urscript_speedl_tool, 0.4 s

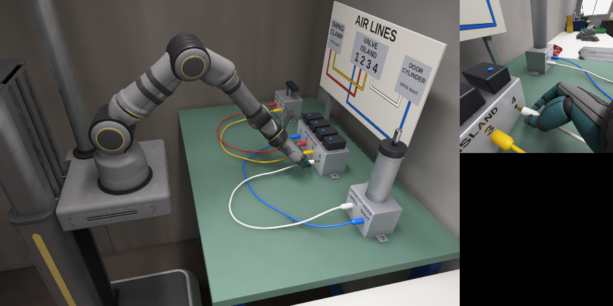R 245 613 818, 63 70 32, 28 18 -94, 3, tips 14 28 105, 13 51 106, 6 38 53. Base. Camera 655, 0 58 82, 100 0 0

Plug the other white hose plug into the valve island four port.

speedl(in_tool([0.016, 0.003, 0.013, 0.00, 0.00, 0.00]), a=5)
rq_move(255)
set_thumb([0.000, 0.000, 0.000])
set_index([0.000, 0.000, 0.000])
set_middle([0.000, 0.000, 0.000])
set_base([0.000, 0.000, 0.000])
